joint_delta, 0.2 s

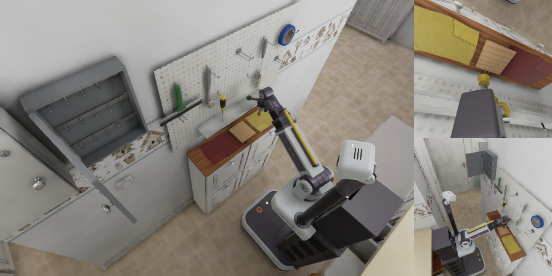R joints 8 114 33 33 0 -111 137, 554 -70 187, 5 -1 -100, -58 82 -4, 40. Torso joints 597. Camera 28 780 1302, 44 -35 -83, -63 -78 0

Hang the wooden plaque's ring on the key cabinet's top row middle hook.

R501499488488511504238500
